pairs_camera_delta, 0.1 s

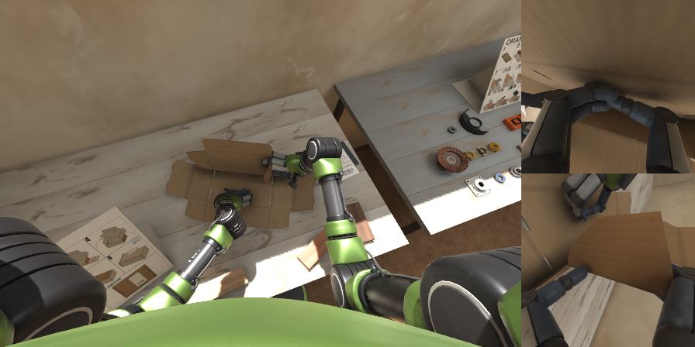R 22 -21 872, -83 5 55, -51 -45 -73, 47, tips 0 -35 130, 12 30 130, -12 28 131. L -64 70 961, 39 -25 89, -91 -25 33, 0, tips 0 6 128, 12 3 121, -12 -3 130. Base. Camera 901, 0 -44 -90

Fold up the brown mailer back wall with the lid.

R: position x=-1 y=+1 z=+2 rotation rx=-0.2 ry=-0.2 rz=+0.0 grip=-18 thumb thumb_x=+0 thumb_y=+4 thumb_z=-1 index index_x=+0 index_y=-8 index_z=+0 middle middle_x=+0 middle_y=+3 middle_z=+0 | L: position x=+0 y=+2 z=+2 rotation rx=+0.1 ry=+0.1 rz=-0.1 thumb thumb_x=+0 thumb_y=+2 thumb_z=+0 index index_x=+0 index_y=-9 index_z=+9 middle middle_x=+0 middle_y=+1 middle_z=+0 | base forward=+0 left=+0 turn_left=+0.0
